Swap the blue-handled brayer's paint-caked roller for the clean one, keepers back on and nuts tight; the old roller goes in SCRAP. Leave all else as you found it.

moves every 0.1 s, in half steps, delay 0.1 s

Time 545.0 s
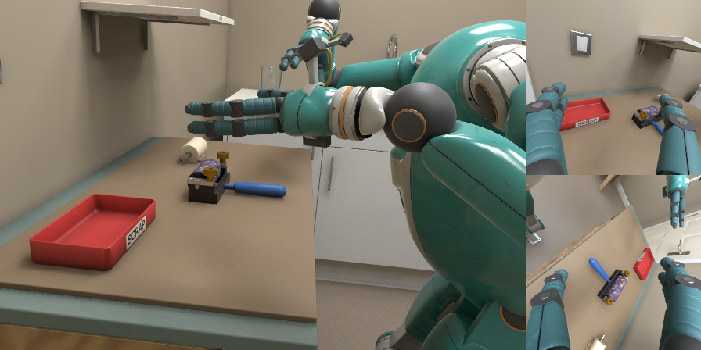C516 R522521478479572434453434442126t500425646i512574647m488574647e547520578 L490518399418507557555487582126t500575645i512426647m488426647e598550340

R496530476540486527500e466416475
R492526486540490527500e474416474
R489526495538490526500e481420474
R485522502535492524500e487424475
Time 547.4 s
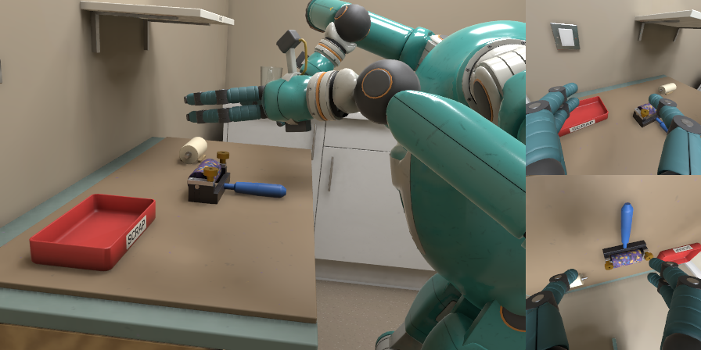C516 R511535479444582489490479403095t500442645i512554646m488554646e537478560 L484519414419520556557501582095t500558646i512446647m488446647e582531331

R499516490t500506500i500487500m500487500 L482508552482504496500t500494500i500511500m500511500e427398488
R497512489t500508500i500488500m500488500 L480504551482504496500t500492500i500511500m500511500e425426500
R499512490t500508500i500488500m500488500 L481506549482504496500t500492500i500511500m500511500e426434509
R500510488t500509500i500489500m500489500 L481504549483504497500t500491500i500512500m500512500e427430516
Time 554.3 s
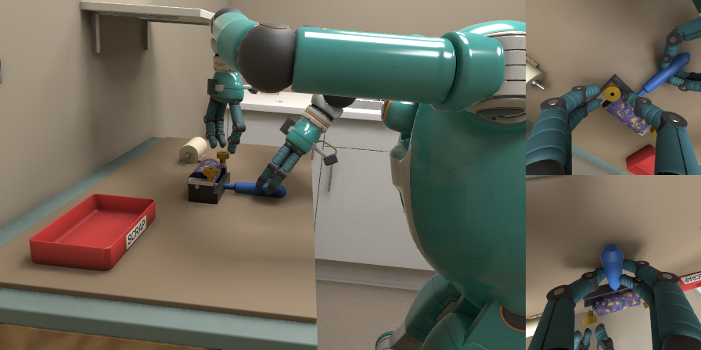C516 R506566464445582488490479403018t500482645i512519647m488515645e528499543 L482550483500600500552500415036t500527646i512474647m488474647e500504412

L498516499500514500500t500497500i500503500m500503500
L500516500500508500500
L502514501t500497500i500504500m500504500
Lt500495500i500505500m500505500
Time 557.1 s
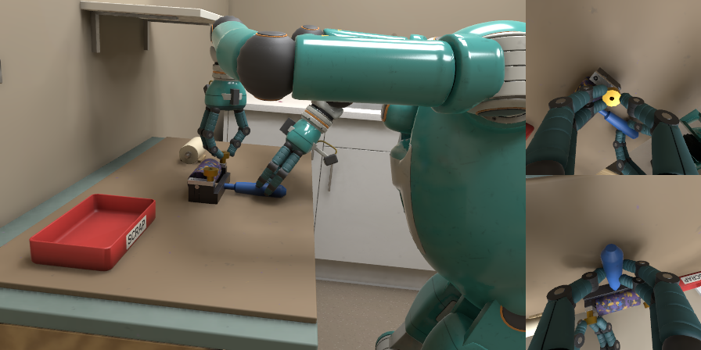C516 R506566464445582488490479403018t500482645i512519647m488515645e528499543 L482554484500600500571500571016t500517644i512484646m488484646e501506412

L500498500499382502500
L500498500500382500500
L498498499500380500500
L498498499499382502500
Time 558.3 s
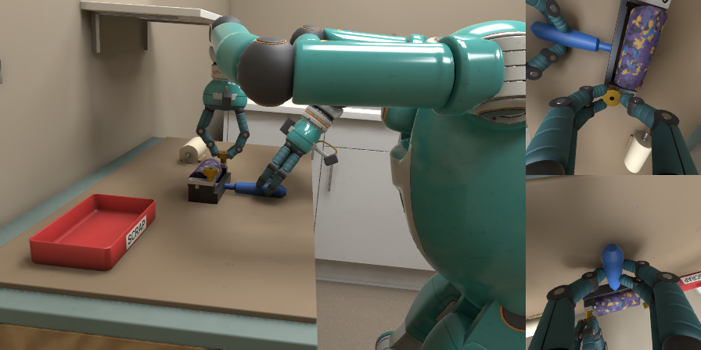C516 R506566464445582488490479403018t500482645i512519647m488515645e528499543 L481554483500600500404500473016t500517645i512484646m488484646e501507412

L501498498500382500500
L500498500499380502500t500488495i500510496m500509496
L500498500499380502500t500496499i500503499m500503499
L500498500500390500500t500501500i500499500m500499500
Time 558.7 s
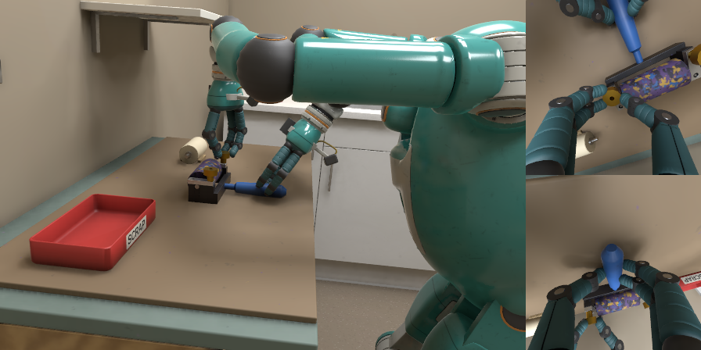C516 R506566464445582488490479403018t500482645i512519647m488515645e528499543 L481554483500600500460500408017t500518645i512483646m488484646e501507412

L500498500500432500500t500502500i500498500m500498500
L500498500500474500500t500503500i500497500m500497500
Rt500510496i500488495 Lt500503500i500497500m500496500
Lm500497500
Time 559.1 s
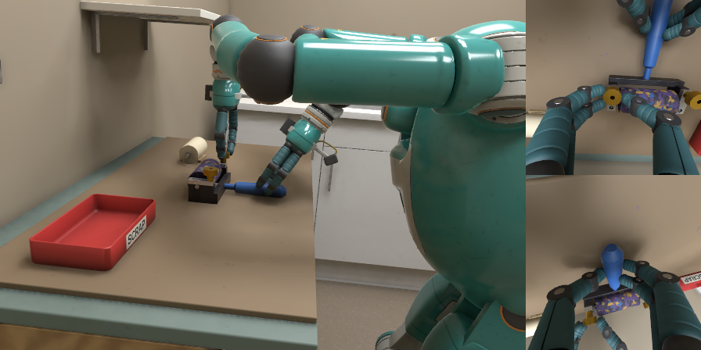C516 R506566464445582488490479403018t500482645i512519646m488515645e528499543 L481553483500600500490500401024t500521645i512480646m488481646e501507412

Li500498500m500497500
Lt500501500i500498500
L499502497t500501500
Lt500501500
L501502498t500501500
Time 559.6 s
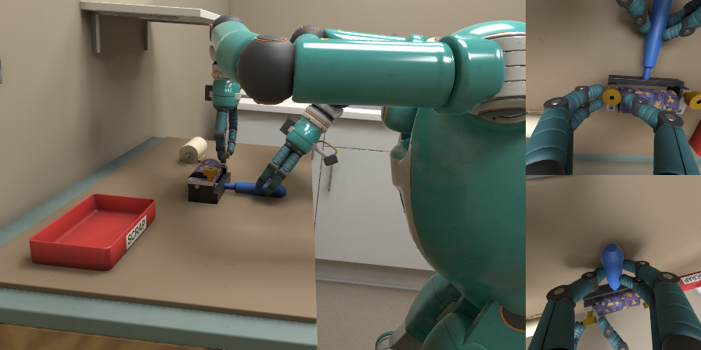C516 R506566464445582488490479403018t500481645i512519646m488515645e528499543 L481553483500600500490500401029t500523645i512477647m488478646e501508412

hold
hold
hold
L499500502500550500500m500499500
L497500501500600500500
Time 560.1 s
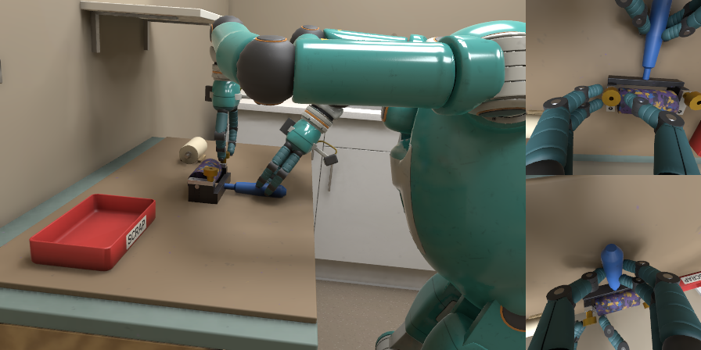C516 R506566464445582488490479403018t500481645i512519646m488515645e528499543 L481554483500600500476500403029t500524645i512477647m488478646e501508411

L499500502500618500500
L500500500501620498500
L499500502501620498500
L497500501500620500500
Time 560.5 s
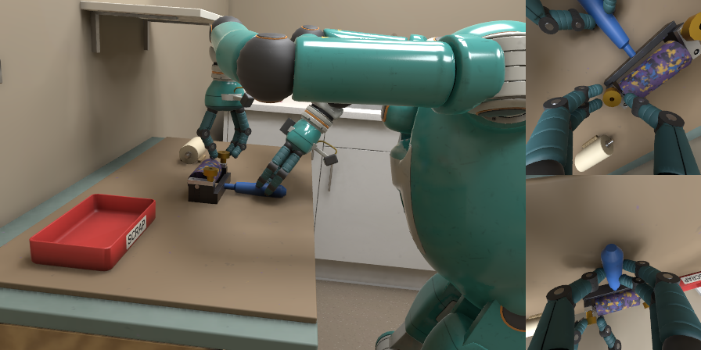C516 R506566464444582488490479403018t500481645i512519646m488515645e528499543 L481554483500600500410500457030t500524645i512477647m488477646e501507412

L499500502500622500500
L501500503500620500500
L502500501500620500500
L502500501500620500500
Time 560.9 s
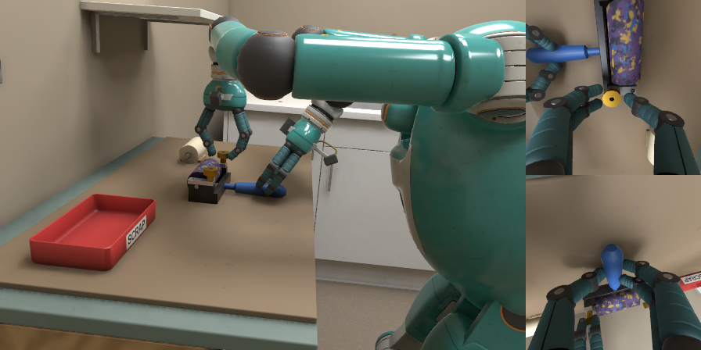C516 R506566464445582488490479403018t500481645i512519646m488515645e528499543 L481554483500600500410500544030t500524645i512477647m488477646e501506412

L502500501501620498500
L502500501501622498500
L500502500500622500500
L502500501500620500500
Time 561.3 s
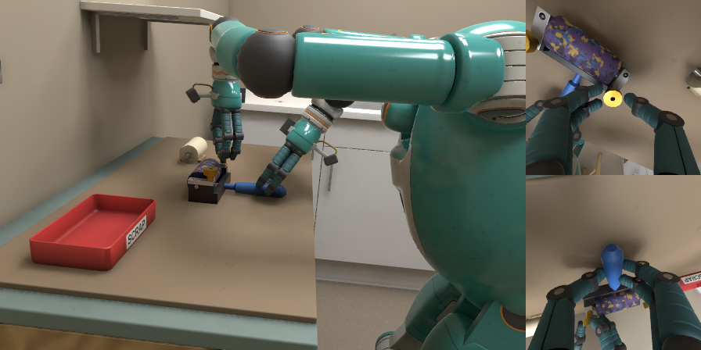C516 R506566464445582488490479403018t500481645i512519646m488515645e528499543 L481554484500600500479500598030t500524645i512477647m488477646e500505412

L503500499501620498500
L503500499501622498500
L501502498500620500500
L500502500500620500500
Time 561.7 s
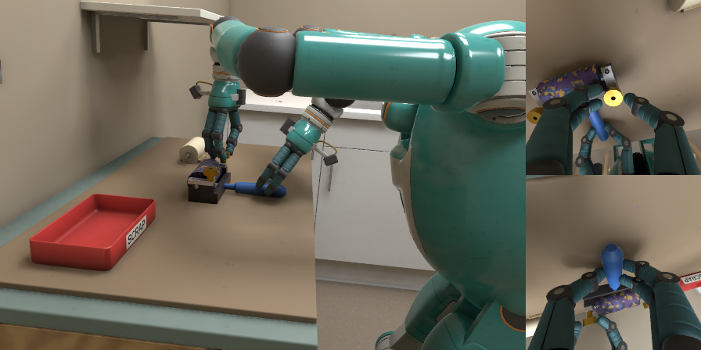C516 R506566464444582488490479403018t500481645i512519646m488515645e528499543 L482554484500600500563500578030t500524645i512477646m488477646e500505412

L500500500501622498500
L501500498501620498500t500496500i500504500m500503500
L501500498500620500500t500495500m500504500
L501500498500620500500t500495500i500505500m500504500
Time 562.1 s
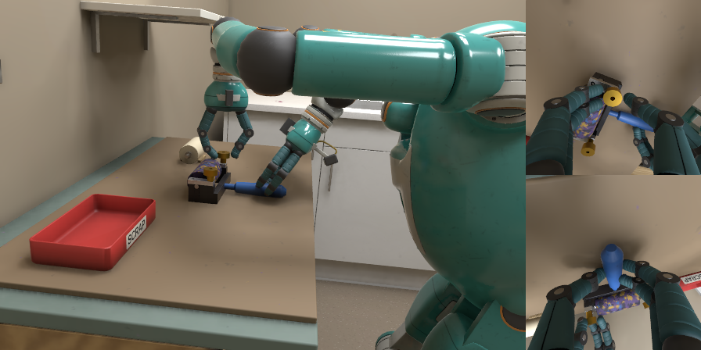C516 R506566464444582488490479403018t500481645i512519646m488515645e528499543 L482554483500600500600500500025t500521645i512480646m488479646e500505411

L498500499501620498500t500495500i500505500m500504500
L498500499501606498500i500499500m500504501
L500500500500522500500t500498499i500501499m500500501
L500500500500432500500t500493497i500505498m500503498
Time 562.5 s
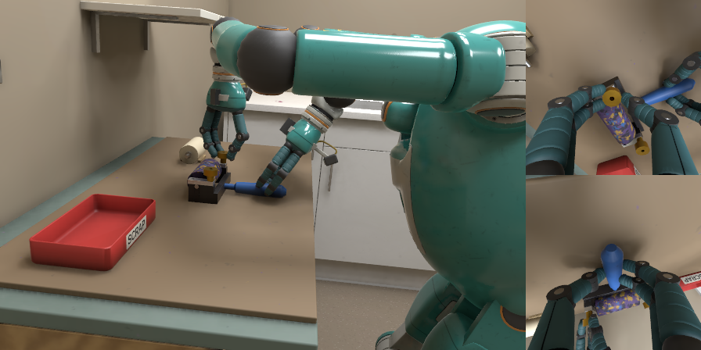C516 R506566464444582488490479403018t500481645i512519646m488515645e528499543 L482554483500600500582500443020t500518646i512481647m488482647e500504411

L499500502500388500500t500491496i500507498m500506497
L499500502499380502500m500505498
L499500502499378502500t500491497i500507498
L499500502499378502500t500490497i500507498m500505499
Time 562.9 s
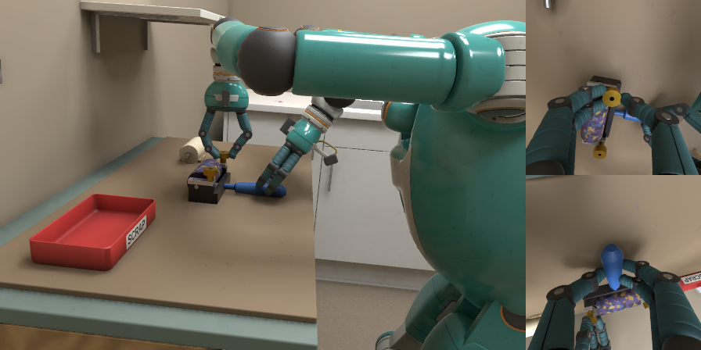C516 R506566464444582488490479403018t500481645i512519646m488515645e528499543 L482554483500600500597500525017t500517645i512483646m488483646e500505411

L497500501500378500500t500489496i500508498m500506498
L497500501500380500500t500488495i500509497m500507498
L498500499500380500500
L498500499499380502500t500488495
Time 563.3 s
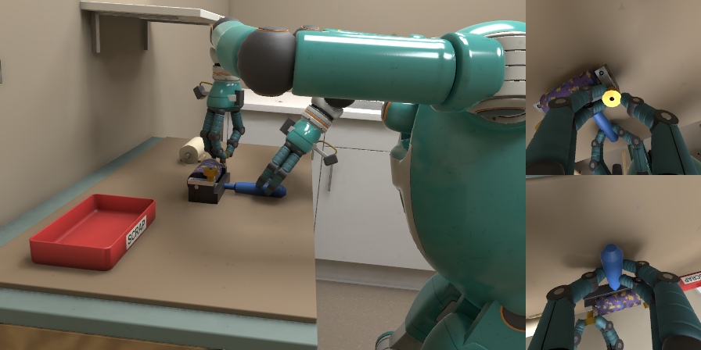C516 R506566464444582488490479403018t500481645i512519646m488515645e528499543 L482554484500600500541500591016t500517645i512483646m488484646e500505412

L498500499499380502500
L498500499499378502500
L499500497500378500500
L499500497500380500500
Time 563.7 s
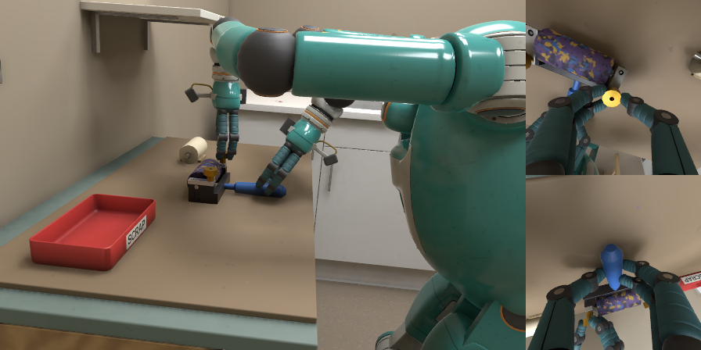C516 R506566464445582488490479403018t500481645i512519646m488515645e528499543 L481554484500600500454500589016t500517645i512483646m488484646e500505412

L499500497500380500500
L499500497500378500500
L499500497500378500500e500510500
L501500498498380499500
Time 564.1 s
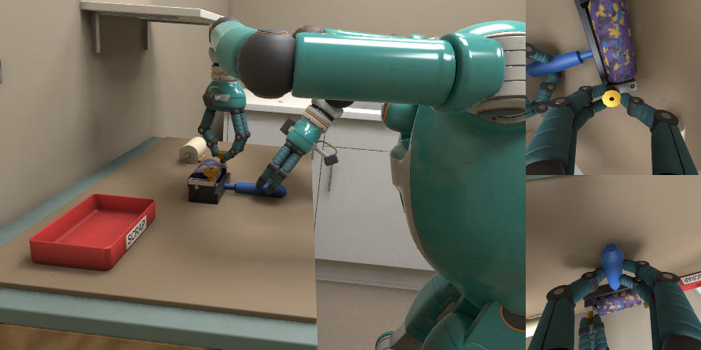C516 R506566464445582488490479403018t500481645i512519646m488515645e528499543 L481554483500600500402500519016t500517645i512483646m488484646e501506412

L501500498500380500500
L503500499499380502500
L503500499499378502500
L503500499500378500500t500491497i500507498m500505499
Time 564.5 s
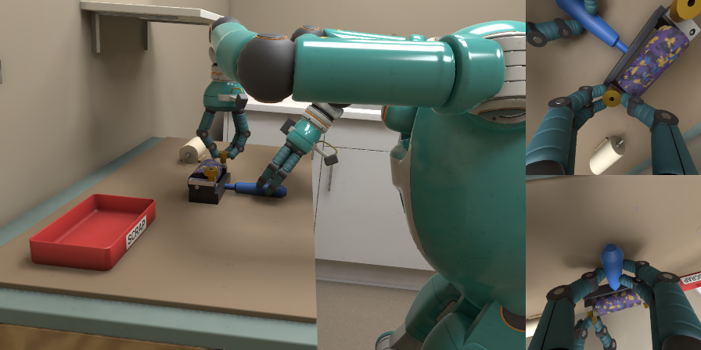C516 R506566464445582488490479403018t500481645i512519646m488515645e528499543 L481554483500600500424500435016t500517645i512483646m488484646e501507412

L503500499500380500500t500497499i500502500m500502500
L503500499500388500500t500501500i500499500m500499500
L502500501500428500500t500502500i500498500m500498500
Lt500503500i500496500m500496500
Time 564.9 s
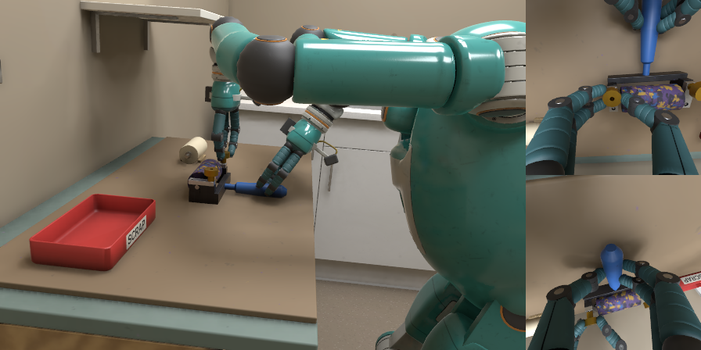C516 R506566464445582488490479403018t500481645i512519646m488515645e528499543 L482554483500600500488500401020t500519645i512482646m488482646e501508411

L500500500500496500500t500503500i500496500m500496500
hold
Lt500502500m500498500
L500500500500508500500t500502500i500499500m500498500
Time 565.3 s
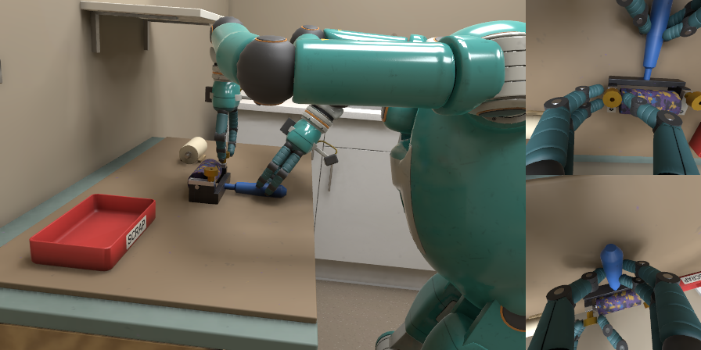C516 R506566464445582488490479403018t500481645i512519646m488515645e528499543 L482554483500600500490500401027t500522645i512478646m488479646e501508411

L497500501500550500500t500502500
L497500501500594500500
L499500502500616500500
L499500502501620498500
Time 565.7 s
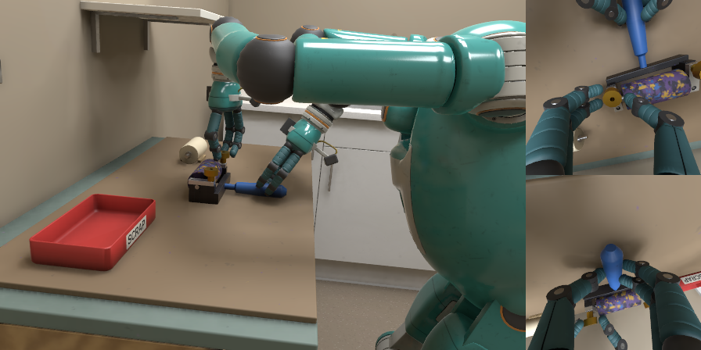C516 R506566464444582488490479403018t500481645i512519646m488515645e528499543 L481554483500600500437500422030t500524645i512478646m488477646e501507412

L499502502501620498500
L499502502500620500500
L501502503500622500500
L501502503501622498500
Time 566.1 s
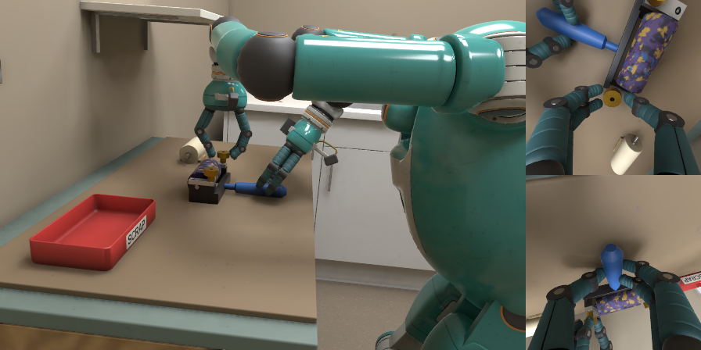C516 R506566464445582488490479403018t500481645i512519646m488515645e528499543 L481554483500600500400500501030t500524645i512478646m488477646e501506412

L499500502501620498500
L500500500500620500500
L502500501500622500500
L502500501500622500500
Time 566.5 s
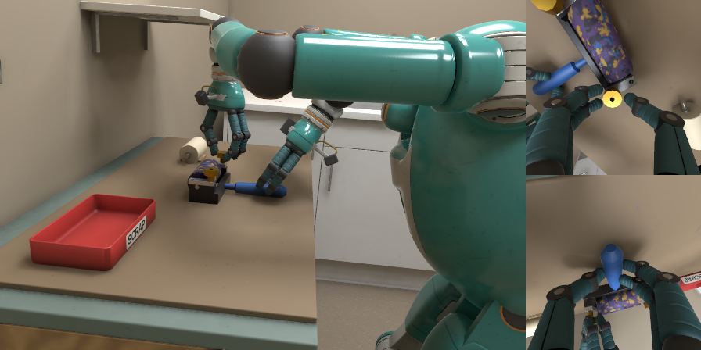C516 R506566464445582488490479403018t500481645i512519646m488515645e528499543 L481554484500600500438500579030t500524645i512478646m488477646e500506412

L500500500501620498500
L500500500501620498500
L502500501500620500500
L503500499500620500500
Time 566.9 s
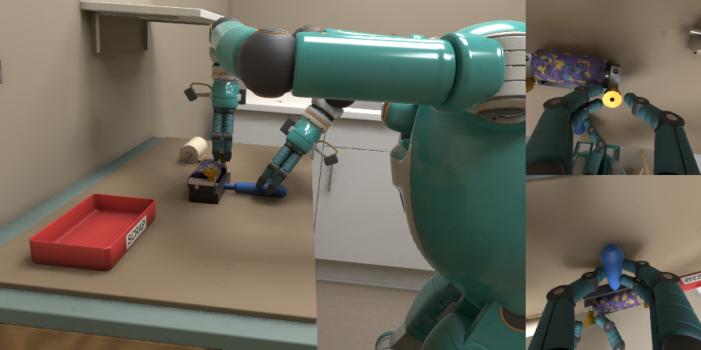C516 R506566464445582488490479403018t500481645i512519646m488515645e528499543 L482554484500600500523500597030t500524645i512477646m488477646e500505412

L501500498500622500500
L501502498501622498500
L500500500501620498500
L501500498501620498500t500496500i500504500m500504500
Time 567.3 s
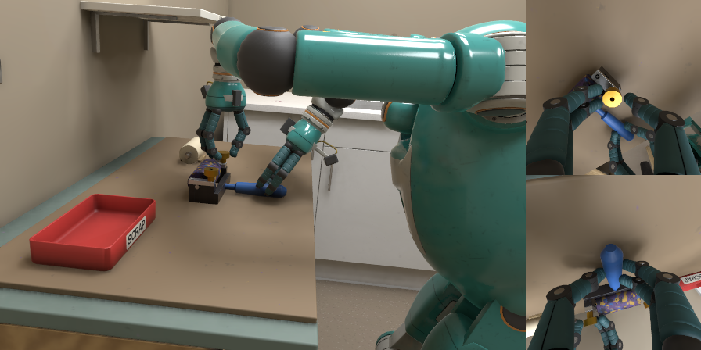C516 R506566464445582488490479403018t500481645i512519646m488515645e528499543 L482554483500600500590500543030t500524645i512477646m488477646e500505411

L501500498500620500500t500495500
L500500500500620500500t500495500i500504500m500505500
L498500499501622498500t500495500i500504500m500505500
L498500499501606498500i500504500
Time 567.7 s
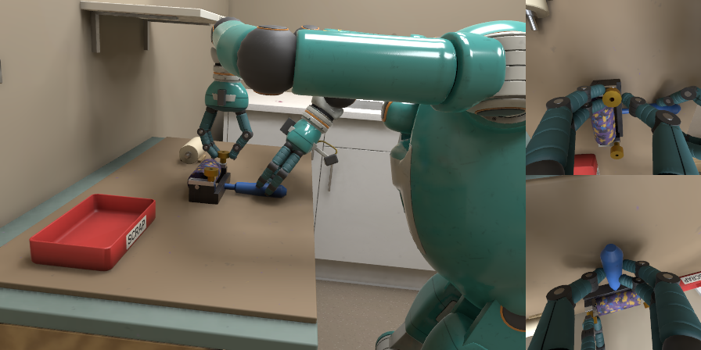C516 R506566464445582488490479403018t500481645i512519646m488515645e528499543 L482554483500600500590500456020t500519646i512482646m488482647e500504411

L500500500500522500500t500496498i500502499m500503499
L502500501499432502500t500492496i500505498m500506497
L501500503500388500500
L499500502500380500500t500491497i500505498m500507497
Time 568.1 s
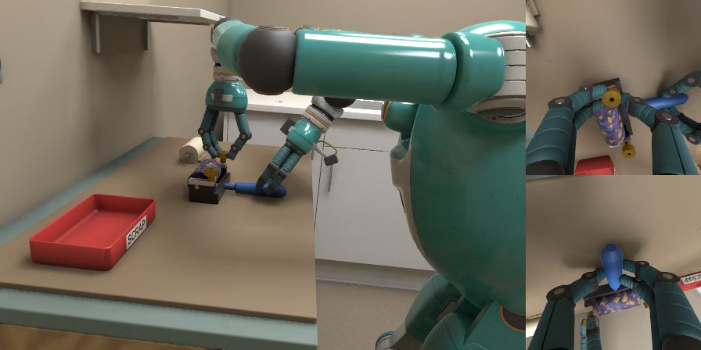C516 R506566464445582488490479403018t500481645i512519646m488515645e528499543 L482554483500600500598500481018t500517645i512483646m488483646e500504411

L499500502500378500500m500507498
L499498502499378502500i500505498
L499498502499380502500m500507498
L499500502499380502500i500505499
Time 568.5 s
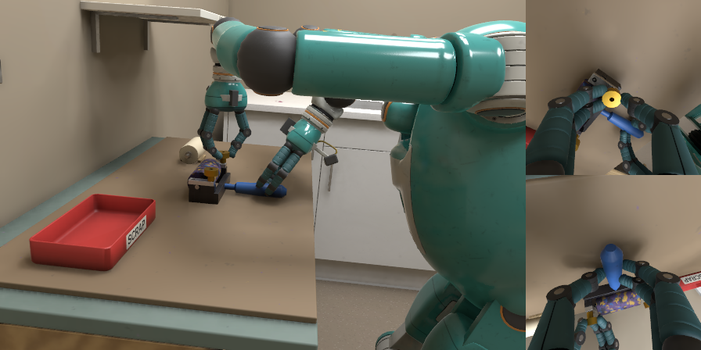C516 R506566464444582488490479403018t500481645i512519646m488515645e528499543 L482554484500600500576500565017t500517645i512483646m488483646e500505412

L498500499500378500500
L498500499500378500500
L498500499500380500500
L498500499499380502500t500492497
